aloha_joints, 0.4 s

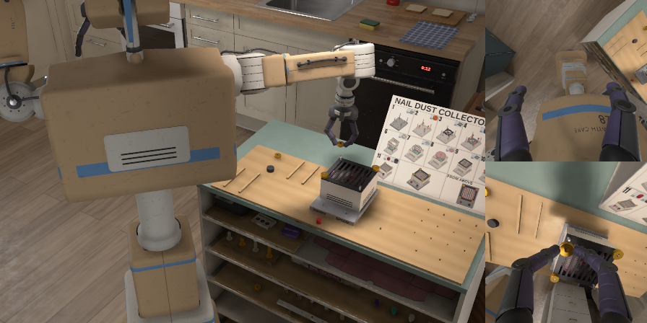R joints 65 92 -85 85 -70 3 -156, 220 -631 174, -1 0 -100, -51 -86 0, 18, tips 0 -17 145, 0 18 146. L joints 158 2 -108 93 -71 67 -89, 275 72 559, 0 0 -100, 0 -100 0, 126, tips 0 75 146, 0 -74 147. Torso joints 702. Base. Camera -1206 6 1148, 81 -17 -56, -22 -97 -2
[2.752, 0.040, -1.892, 1.621, -1.231, 1.165, -1.550, 1.00, 0.000, 0.075, 0.146, 0.000, -0.074, 0.147, 1.131, 1.603, -1.487, 1.475, -1.221, 0.048, -2.728, 0.14, 0.000, -0.017, 0.145, 0.000, 0.018, 0.146, 0.702, 0.000, 0.000, 0.000]

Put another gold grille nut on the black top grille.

[2.752, 0.041, -1.891, 1.622, -1.231, 1.165, -1.550, 1.00, 0.000, 0.075, 0.146, 0.000, -0.074, 0.147, 1.116, 1.606, -1.496, 1.457, -1.199, 0.060, -2.799, 0.03, 0.000, -0.009, 0.143, 0.000, 0.006, 0.142, 0.702, 0.000, 0.000, 0.000]
